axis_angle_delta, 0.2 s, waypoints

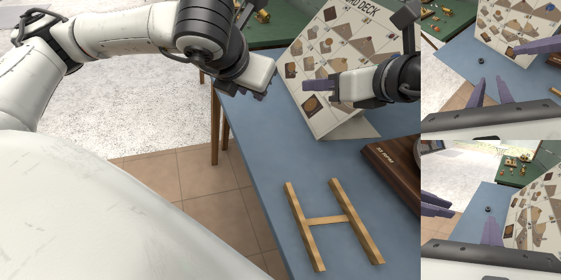R 591 79 153, 48 65 -58, 80 -60 0, 0. L 500 181 146, 67 -3 -74, -2 -100 2, 32. Base. Head 35 50. Camera 133 45 422, 53 37 -77, 57 -82 0

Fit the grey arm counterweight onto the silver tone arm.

right position: 0.0 -0.1 0.0; rotation: 0.88 -0.48 0.03 0.1
left position: 0.1 -0.1 0.0; rotation: 0.09 0.70 0.70 0.2
base: 0.0 0.0 4.3
head: -0.1 0.0
